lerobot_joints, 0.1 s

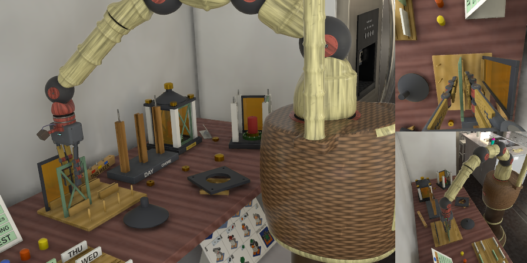R joints -27 53 24 55 0 47 115, 694 341 121, 0 0 -100, 100 4 0, 19. Torso joints 425. Base. Camera -476 1175 697, 60 -74 -31, -79 -61 -7
{"j1.pos": -27.1, "j2.pos": 52.6, "j3.pos": 24.4, "j4.pos": 55.2, "j5.pos": 0.2, "j6.pos": 47.5, "j7.pos": 114.5, "grip.pos": 14, "t1.pos": 424.6, "forward.pos": 0.0, "left.pos": 0.0, "turn_left.pos": 0.0}

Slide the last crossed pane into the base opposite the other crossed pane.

{"j1.pos": -27.3, "j2.pos": 52.5, "j3.pos": 24.5, "j4.pos": 55.4, "j5.pos": -0.3, "j6.pos": 47.0, "j7.pos": 115.1, "grip.pos": 0, "t1.pos": 424.6, "forward.pos": 0.1, "left.pos": 0.1, "turn_left.pos": 0.0}
